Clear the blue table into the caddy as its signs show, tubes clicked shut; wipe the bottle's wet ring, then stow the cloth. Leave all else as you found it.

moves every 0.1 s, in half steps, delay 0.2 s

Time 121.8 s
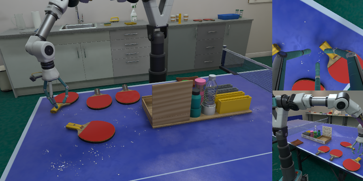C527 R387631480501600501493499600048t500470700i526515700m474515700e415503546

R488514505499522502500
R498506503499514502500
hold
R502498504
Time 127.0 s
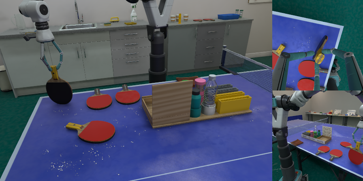C527 R385588501500600500513500599030t500482697i521509699m478510699e409468576

hold
hold
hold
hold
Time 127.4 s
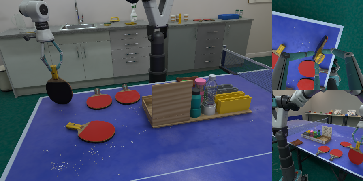C527 R385588501500600500513500599030t500482697i521509699m478510699e409468576

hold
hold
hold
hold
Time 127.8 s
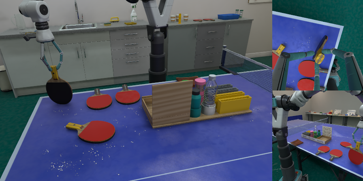C527 R385588501500600500513500599030t500482697i521509699m478510699e409468576

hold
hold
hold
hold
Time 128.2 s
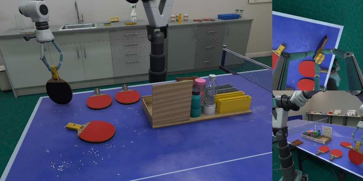C527 R385588501500600500513500599030t500482697i521509699m478510699e409468576

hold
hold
Rt500502499i489497497m511496497
Rt500510497i479491493m521491493e490530506
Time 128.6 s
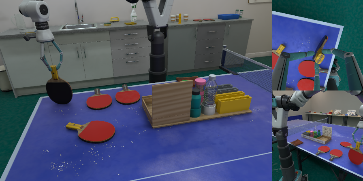C527 R385588501500600500513500599030t500482697i521509699m478510699e409468576

Rt500517494i470486488m530485488e483544513
Rt500515495i470487488m530487488e479556520
Rt500510496i470489488m530489488e480558519
Ri470489488m531489488e481560517
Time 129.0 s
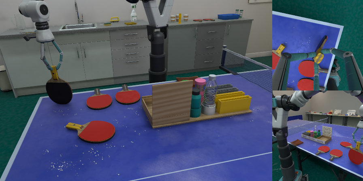C527 R385588501500600500513500599023t500490695i520506698m479506698e408470578

Re482562515
Rt500508497i469489488e484562512
Rm531490488e487560511
Re489562512
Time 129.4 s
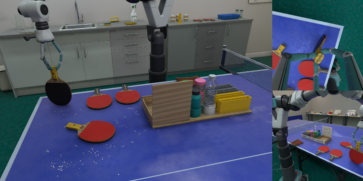C527 R385588501500600500513500599022t500491695i520505698m479506698e405478582

Ri469490488e490566510
Re492566507
Re494566503
Re495568504
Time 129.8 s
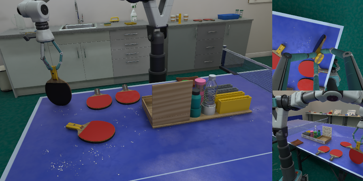C527 R385588501500600500513500599022t500491695i520505698m479506698e402490587

Re497566501
hold
Rm532491488
hold
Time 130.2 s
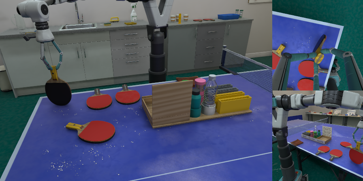C527 R385588501500600500513500599022t500491695i520506698m479506698e401498589

R504494500
R504490500i468491488
R503486502
R504480500
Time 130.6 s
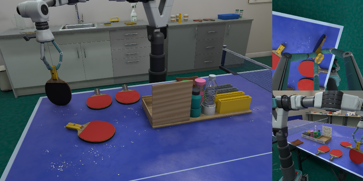C527 R385588501500600500513500599022t500491695i520505698m480506698e401500589

R509472500
R519464495500498500500
R533458491
R555456485500496500500
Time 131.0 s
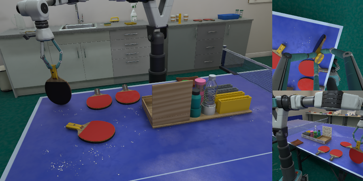C527 R385585501500600500513500599022t500491695i520506698m479506698e401499590

R575458478500494500500
R596460472m533491488
R613460467500494500500i467492487
R626460464
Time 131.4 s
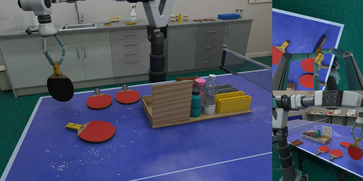C527 R394579498500600500510500599022t500491695i520506698m479506698e402497588

R634462463500494500500
R638464463
R639464462501494498500t500507498
R639464462m533492487
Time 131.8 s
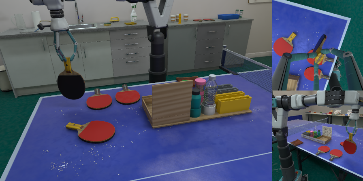C527 R411574493499600500508500600021t500491694i520506698m479506698e402495583

R638464463501494498500
R640464464
R639464466500494500500
R640464464
